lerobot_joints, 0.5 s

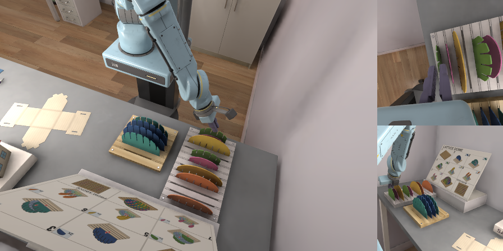R joints -27 47 32 112 -4 1 138, 369 468 882, 1 54 -84, 100 0 0, 8. Torso joints 531. Camera 779 448 1447, -56 -10 -82, -33 94 11
{"j1.pos": -26.7, "j2.pos": 46.8, "j3.pos": 31.8, "j4.pos": 112.1, "j5.pos": -3.7, "j6.pos": 1.1, "j7.pos": 137.9, "grip.pos": 11, "t1.pos": 531.4}

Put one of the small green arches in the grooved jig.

{"j1.pos": -27.5, "j2.pos": 48.5, "j3.pos": 31.0, "j4.pos": 112.5, "j5.pos": -3.0, "j6.pos": -1.3, "j7.pos": 137.9, "grip.pos": 12, "t1.pos": 531.4}
